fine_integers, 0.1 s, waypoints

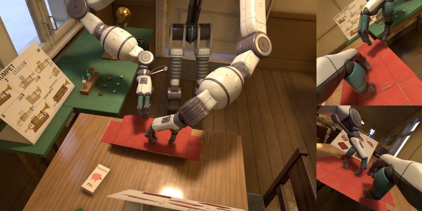R 552 -290 813, 45 0 -89, 87 -20 45, 50, tips 21 23 153, 30 93 154, 6 93 154. L 675 -218 762, 0 0 -100, 23 97 0, 50, tips 21 -23 153, 30 -93 155, 6 -94 154. Camera 1324 -274 1591, -72 4 -69, 4 100 1
55201,-28973,81255,21618,17748,5219,5000,2079,2264,15315,3010,9306,15421,598,9303,15436,67456,-21822,76216,3631,31203,55,4996,2141,-2301,15343,2978,-9292,15452,622,-9383,15423

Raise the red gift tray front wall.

52878,-28192,76363,20471,16491,7009,4859,2085,2267,15315,3009,9162,15420,598,9290,15431,67451,-21748,74936,3544,31159,209,5720,2058,-1949,15384,2876,-10161,15547,626,-9389,15418
